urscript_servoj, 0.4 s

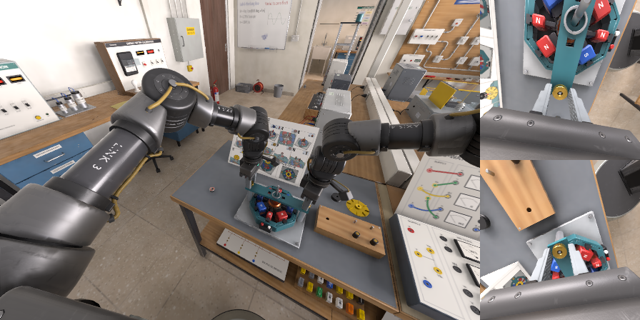R joints 107 19 -118 102 -65 11 110, 519 -160 133, 0 0 -100, -88 47 0, 32. L joints 107 0 -125 77 -59 24 -119, 584 58 129, 0 0 -100, -95 31 0, 32. Torso joints 726. Base. Camera 134 17 631, 75 15 -65, 19 -98 0
servoj([1.8734, 0.3364, -2.0573, 1.7885, -1.1367, 0.1961, 1.9156]) # right
rq_move(180) # right
servoj([1.8669, -0.0066, -2.1812, 1.3385, -1.0298, 0.4251, -2.0851]) # left
rq_move(180) # left
set_torso([0.726])
set_base([0.000, 0.000, 0.0000])

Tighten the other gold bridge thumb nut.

servoj([1.9350, 0.3074, -2.1638, 1.8030, -1.0295, 0.2316, 1.0559]) # right
servoj([1.7898, 0.0290, -2.0186, 1.2943, -1.1982, 0.3297, -1.3338]) # left
rq_move(159) # left
set_base([0.000, 0.000, 0.0001])
